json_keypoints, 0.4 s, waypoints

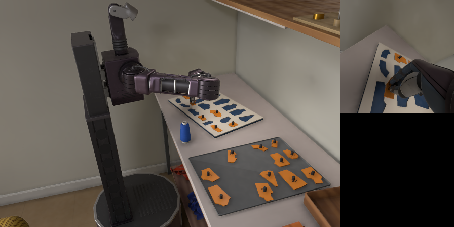R 384 6 72, 0 0 -100, 26 97 0, 3, tips 13 31 105, 20 45 106, 5 48 105, -8 37 47, -18 35 43. Base. Camera -91 -1298 782, 22 84 -49, 95 -30 -8
{"arm": {"points": [383.6, 5.9, 192.0, 381.0, -5.0, 71.9, 386.8, 17.0, 72.0], "thumb": [12.7, 31.3, 104.6], "index": [20.4, 45.4, 106.1], "middle": [5.2, 47.9, 105.4], "ring": [-8.3, 36.5, 47.5], "little": [-18.3, 35.0, 43.4]}, "base": [0.0, 0.0, 0.000]}

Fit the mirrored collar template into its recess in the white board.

{"arm": {"points": [362.0, 105.0, 184.7, 361.2, 95.4, 64.7, 363.7, 115.3, 64.8], "thumb": [14.2, 42.1, 100.9], "index": [18.9, 39.9, 104.2], "middle": [4.9, 42.2, 102.7], "ring": [-8.3, 36.6, 47.2], "little": [-18.0, 35.0, 43.4]}}
